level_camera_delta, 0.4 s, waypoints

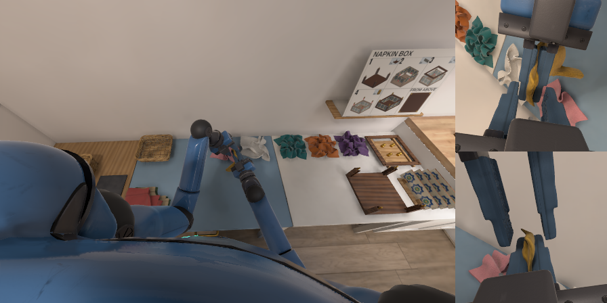R 37 653 436, -34 0 94, 79 -54 28, 8. L 22 622 421, 51 84 18, -79 54 -28, 32. Base. Camera 1690, 0 83 56, 100 0 0

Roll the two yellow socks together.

R500500500500500500492 L492501497500500500500
